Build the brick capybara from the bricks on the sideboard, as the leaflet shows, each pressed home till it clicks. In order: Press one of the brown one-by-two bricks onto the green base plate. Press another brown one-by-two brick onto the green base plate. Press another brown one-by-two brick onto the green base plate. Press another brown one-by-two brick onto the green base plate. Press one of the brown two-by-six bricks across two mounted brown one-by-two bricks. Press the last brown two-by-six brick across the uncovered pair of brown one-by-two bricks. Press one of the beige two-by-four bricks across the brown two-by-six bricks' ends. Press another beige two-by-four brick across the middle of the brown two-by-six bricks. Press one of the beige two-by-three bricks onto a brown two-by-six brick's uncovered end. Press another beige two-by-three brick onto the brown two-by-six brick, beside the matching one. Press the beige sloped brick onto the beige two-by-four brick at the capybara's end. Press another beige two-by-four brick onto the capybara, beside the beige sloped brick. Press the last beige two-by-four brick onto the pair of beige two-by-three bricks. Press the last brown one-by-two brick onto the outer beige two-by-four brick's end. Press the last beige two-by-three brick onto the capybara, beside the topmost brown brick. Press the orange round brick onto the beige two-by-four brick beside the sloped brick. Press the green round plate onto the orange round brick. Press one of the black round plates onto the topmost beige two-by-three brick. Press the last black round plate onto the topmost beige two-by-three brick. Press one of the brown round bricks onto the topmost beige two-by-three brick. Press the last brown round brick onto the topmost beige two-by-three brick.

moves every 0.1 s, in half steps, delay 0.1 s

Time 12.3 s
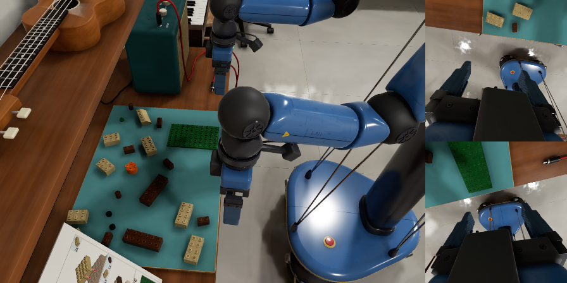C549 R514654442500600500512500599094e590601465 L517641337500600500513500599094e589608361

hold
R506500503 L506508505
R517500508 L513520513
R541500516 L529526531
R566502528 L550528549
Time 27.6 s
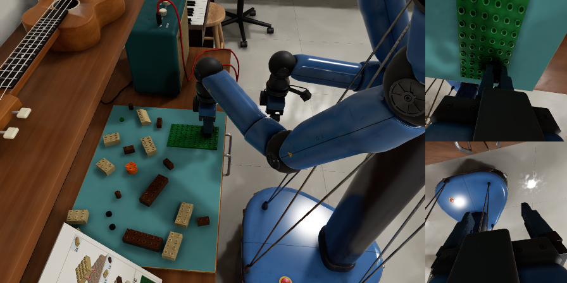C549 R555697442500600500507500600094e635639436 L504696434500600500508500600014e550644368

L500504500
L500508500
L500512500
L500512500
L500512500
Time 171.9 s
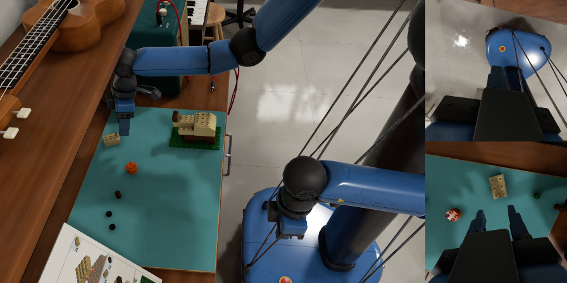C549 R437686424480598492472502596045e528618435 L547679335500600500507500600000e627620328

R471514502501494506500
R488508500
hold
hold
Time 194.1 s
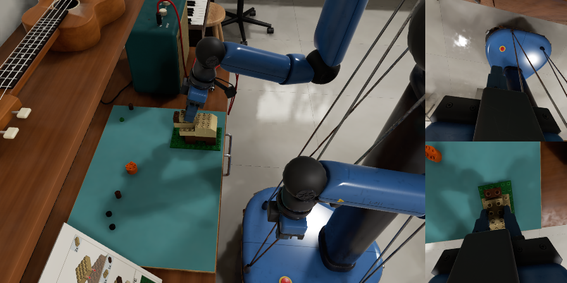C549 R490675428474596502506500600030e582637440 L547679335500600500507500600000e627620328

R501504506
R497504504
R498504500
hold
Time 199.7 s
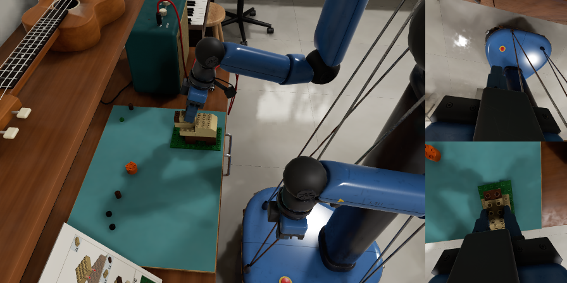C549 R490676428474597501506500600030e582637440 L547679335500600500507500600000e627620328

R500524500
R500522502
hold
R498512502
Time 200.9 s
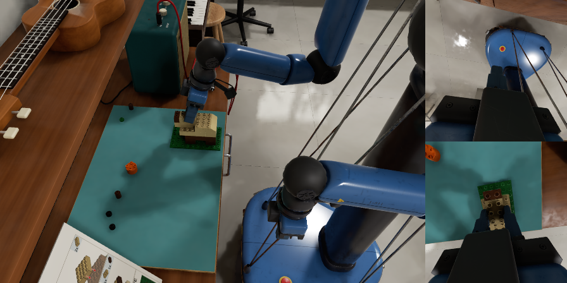C549 R490677428474596501506500600030e582637440 L547679335500600500507500600000e627621328

hold
hold
hold
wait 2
R500476500
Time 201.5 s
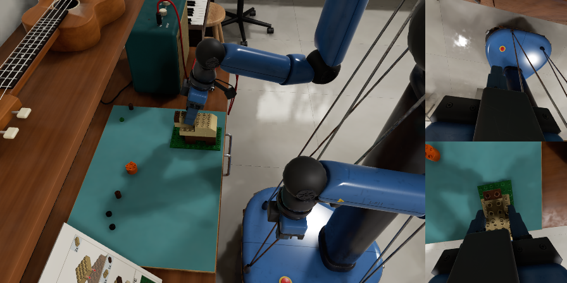C549 R490677428474597501506500600045e582637440 L547679335500600500507500600000e627621328

R498456498
R496456489500504498500
R490470474498510498500
R473490449497520495500
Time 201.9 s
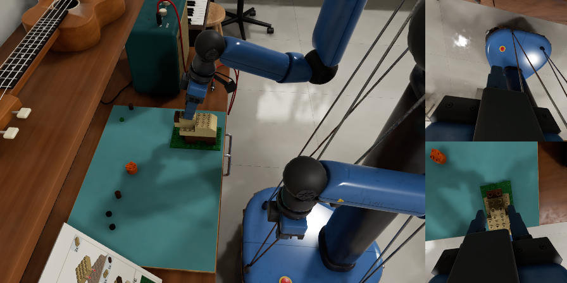C549 R489670427474597502507500600045e579637439 L547679335500600500507500600000e627620328

R452506428497530493500
R429524423495538491500
R410538424495540491500
R403546435497540493500
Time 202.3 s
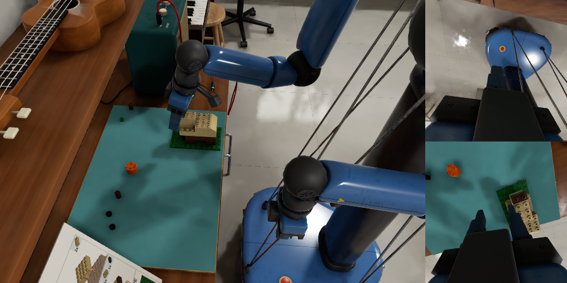C549 R479671414480598504528502596045e564635434 L547679335500600500507500600000e627620328

R403550447497538495500
R414550455497534495500
R427544461498530498500
R439540464498524498500
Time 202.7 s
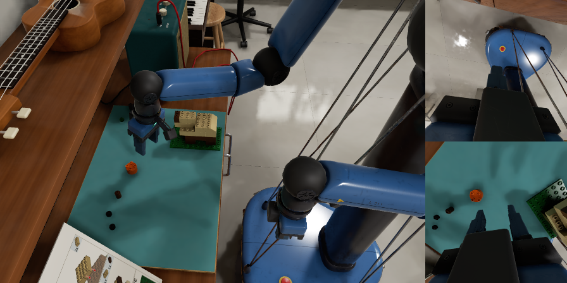C549 R459682401487599508555501584045e541626424 L547679335500600500507500600000e627620328

R456536473498518500500
R472528482498512500500
R487516492
hold
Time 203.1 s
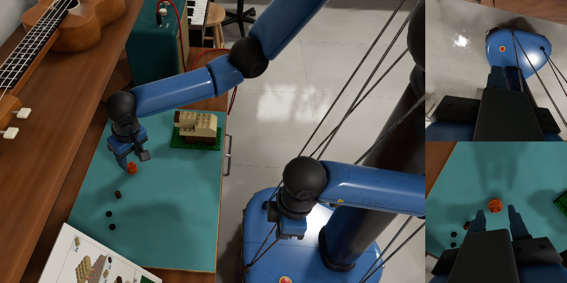C549 R449689394490599510567500575045e527615418 L547679335500600500507500600000e627620328

hold
hold
R502512502
R504522503
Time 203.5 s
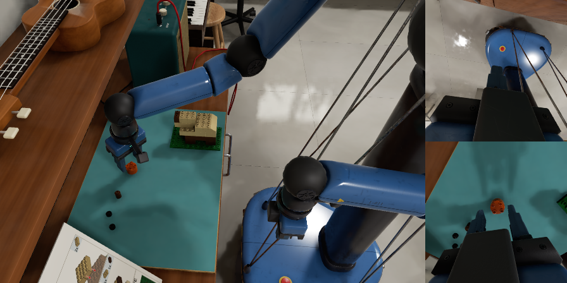C549 R448690394489599509567500575045e527614418 L547679335500600500507500600000e627620328

R504526503500498500500
R502524502
R500520500
R500514500
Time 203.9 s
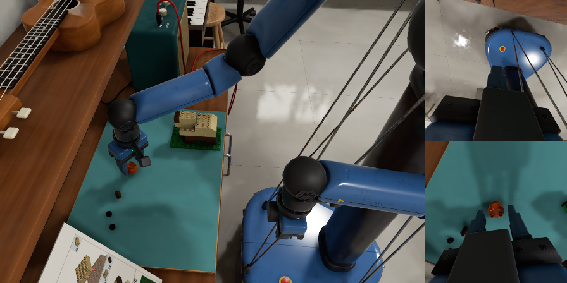C549 R449695395490599509566500575045e526614418 L547679335500600500507500600000e627621328

R500508500
R500504500
R500502500
hold
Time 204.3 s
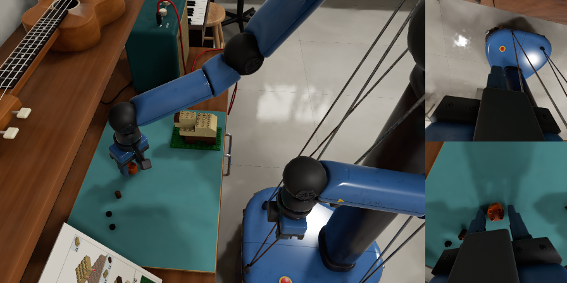C549 R449698395490599509566500575045e525613417 L547679335500600500507500600000e627620328

hold
R500500500500500500474
hold
hold
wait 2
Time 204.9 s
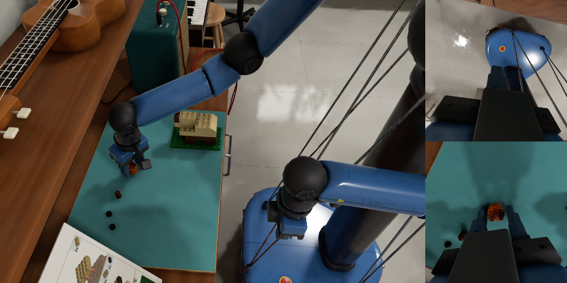C549 R449698395489599509566500575034e525613417 L547679335500600500507500600000e627620328

hold
hold
hold
R500484500
R502468500
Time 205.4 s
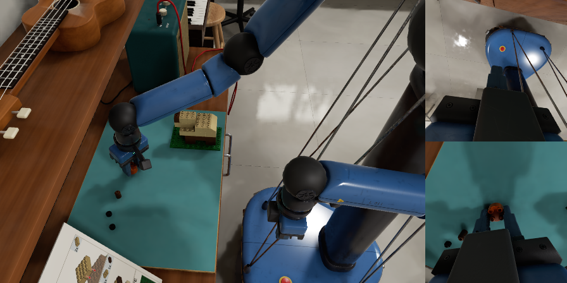C549 R449698395490599509566500575029e525613417 L547679335500600500507500600000e627620328

R512458500500498500500
R526454502500492500500
R550450505500484500500
R573448509500478498500
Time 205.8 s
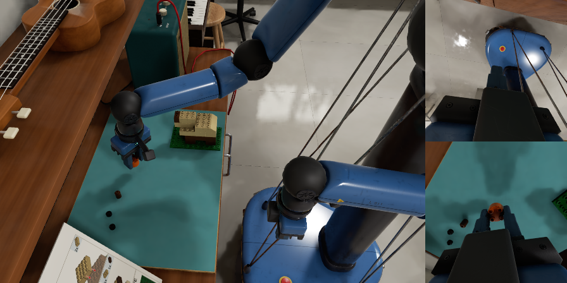C549 R452688395489599508563501578029e531618419 L547679335500600500507500600000e627621328

R592448520500474498500
R602448532500470498500
R605450544502466498500
R603454556502464498500
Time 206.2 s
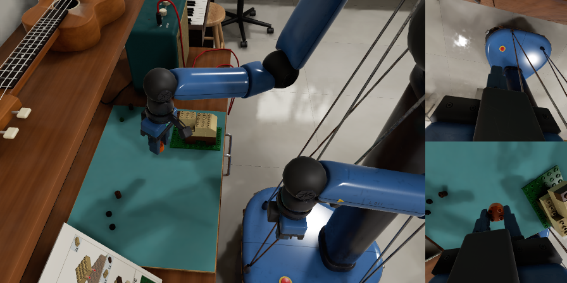C549 R473676400487599505545501589029e550630426 L547679335500600500507500600000e627621328

R595462569500464498500
R585470580500466498500
R570484583502468500500
R556496581502470500500
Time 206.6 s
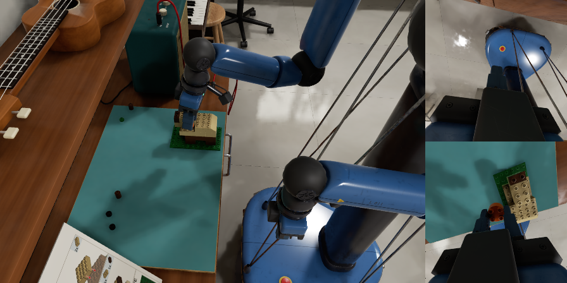C549 R494668418486599501517501599029e575637438 L547679335500600500507500600000e627621328

R539508563502478500500
R523516538502486500500
R509514518
R503506507
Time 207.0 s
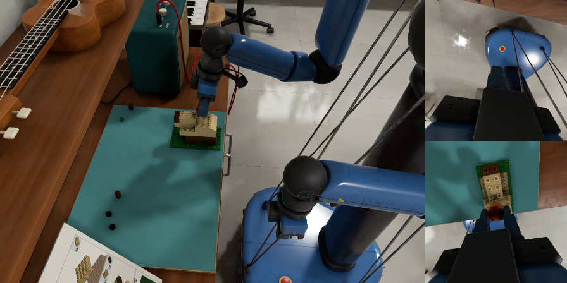C549 R500670427485599500505500600029e583637440 L547679335500600500507500600000e627621328

hold
hold
R500506500500502500500
R500514498
R500518498500502500500
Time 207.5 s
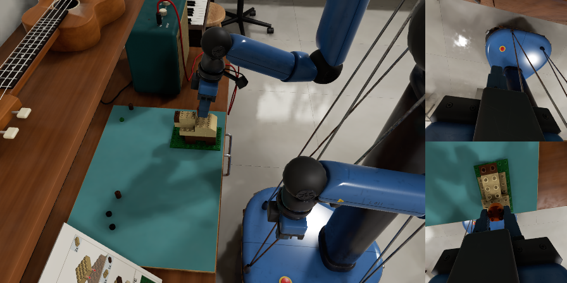C549 R500671428486599501506500600030e584637440 L547679335500600500507500600000e627620328

R498520500
R498520502
R500516500
R500510500
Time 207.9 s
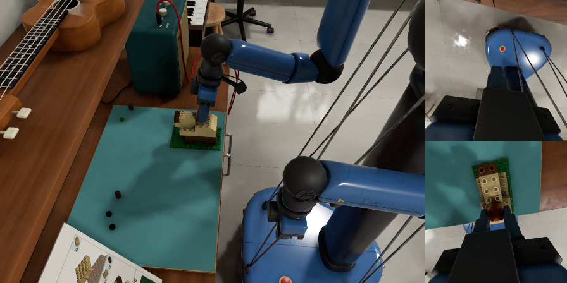C549 R500675428486599501507500600030e585637440 L547679335500600500507500600000e627620328

R500506500
R500506500
hold
hold
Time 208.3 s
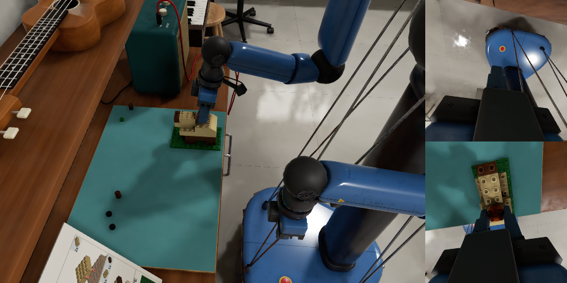C549 R500676428485599501507500600030e585637440 L548679335500600500507500600000e627620328

R496504499
R494504499
hold
hold
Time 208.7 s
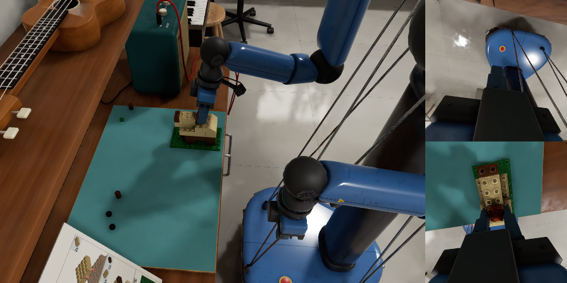C549 R499676428486599501507500600030e584637440 L547679335500600500507500600000e627621328

R500502502
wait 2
R500510500
R500516500
R500520500
R500522500
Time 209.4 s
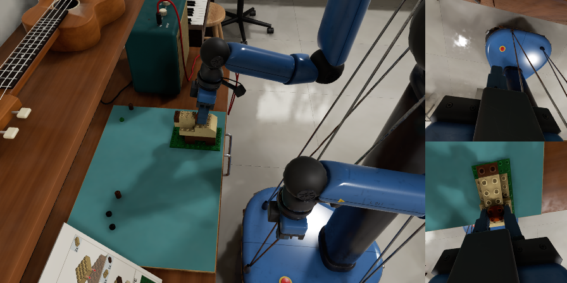C549 R499677428485599501507500600030e584637440 L548679335500600500507500600000e627620328

R500524502
R500522502
R500514502
R500506500
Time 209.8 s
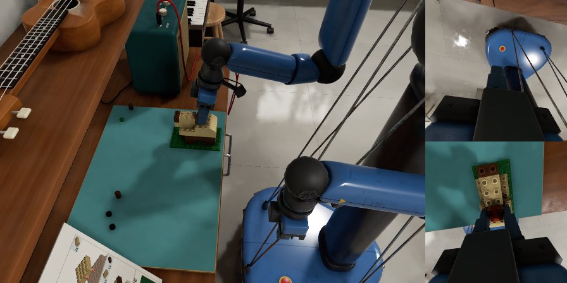C549 R499677428484599501507500600030e585637440 L548679335500600500507500600000e627620328

R500504500
hold
hold
R500502500500500498510
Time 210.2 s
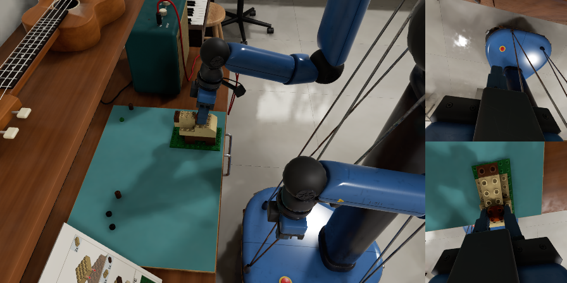C549 R499677428485599501507500600030e584637440 L547679335500600500507500600000e627621328

R500500500500500498508
hold
hold
hold
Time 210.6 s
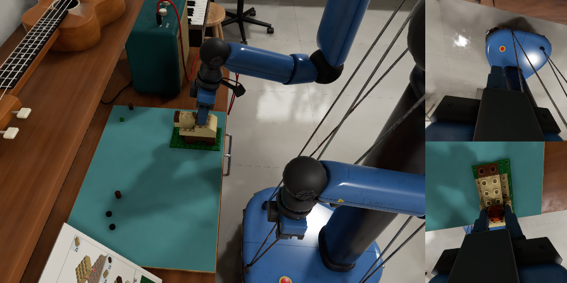C549 R499677428486599501507500600038e584637440 L547679335500600500507500600000e627621328

hold
hold
hold
R500496500
R500490500
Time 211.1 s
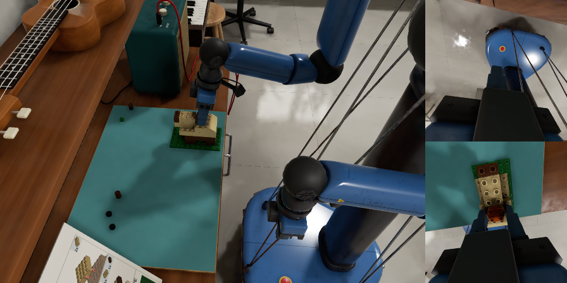C549 R499677428486599501507500600038e584637440 L547679335500600500507500600000e627621328

R500484500
R500480500
R500482500
R500488500
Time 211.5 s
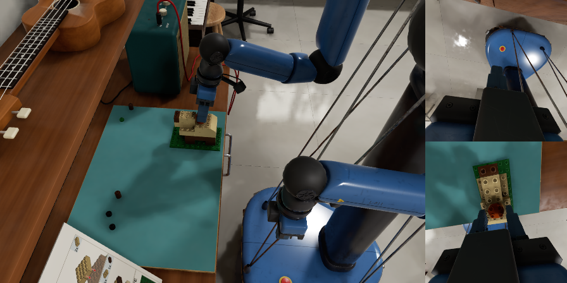C549 R499674428486599501507500600038e583637440 L547679335500600500507500600000e627620328

hold
hold
hold
R487492504500500500475
R472484510500500502500
